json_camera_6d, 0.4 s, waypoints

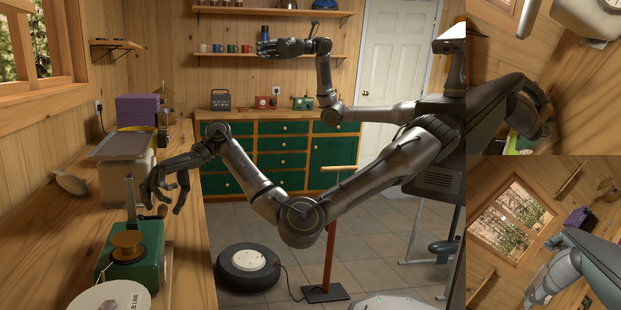R 162 -454 1282, -64 31 -70, -76 -19 62, 114, tips 18 -13 147, 25 124 148, 5 125 149, -15 125 145, -33 123 122. L -185 137 825, -15 95 -27, 96 21 21, 51, tips 18 -21 148, 25 -90 149, 5 -90 149, -12 -46 126, -21 -39 86. Camera 1330, 1 -96 -28
{"right": {"position": [0.162, -0.454, 1.282], "rotation": [-0.061, -0.930, -0.362, -0.764, -0.190, 0.616], "gripper": 0.114, "thumb": [0.018, -0.013, 0.147], "index": [0.025, 0.124, 0.148], "middle": [0.005, 0.125, 0.149], "ring": [-0.015, 0.125, 0.145], "little": [-0.033, 0.123, 0.122]}, "left": {"position": [-0.185, 0.137, 0.825], "rotation": [-0.254, 0.222, 0.941, 0.955, 0.209, 0.208], "gripper": 0.051, "thumb": [0.018, -0.021, 0.148], "index": [0.025, -0.090, 0.149], "middle": [0.005, -0.090, 0.149], "ring": [-0.012, -0.046, 0.126], "little": [-0.021, -0.039, 0.086]}}

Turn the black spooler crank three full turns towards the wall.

{"right": {"position": [0.163, -0.454, 1.283], "rotation": [-0.059, -0.930, -0.362, -0.764, -0.191, 0.616], "gripper": 0.114, "thumb": [0.018, -0.013, 0.147], "index": [0.025, 0.124, 0.148], "middle": [0.005, 0.125, 0.149], "ring": [-0.015, 0.125, 0.145], "little": [-0.033, 0.123, 0.122]}, "left": {"position": [-0.186, 0.153, 0.821], "rotation": [-0.249, 0.221, 0.943, 0.958, 0.201, 0.205], "gripper": 0.052, "thumb": [0.018, -0.022, 0.148], "index": [0.025, -0.090, 0.149], "middle": [0.005, -0.090, 0.149], "ring": [-0.012, -0.046, 0.126], "little": [-0.021, -0.039, 0.086]}}
